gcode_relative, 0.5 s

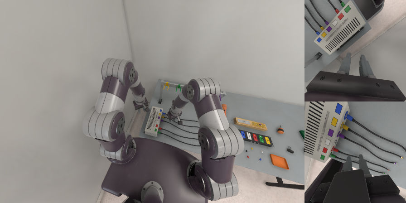R 391 -27 942, 0 0 -100, 66 -75 0, 24. L 366 218 1003, -1 1 -100, -66 76 1, 28. Base. Camera 12 23 1688, 55 17 -82, 30 -96 0

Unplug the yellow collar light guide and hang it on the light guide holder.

T1 G91 G1 X17.2 Y-31.5 Z-18.5 A-0.2 B0.0 C19.3 S23.9
T2 G91 G1 X33.3 Y-72.3 Z-23.9 A0.2 B-0.1 C19.1 S28.2
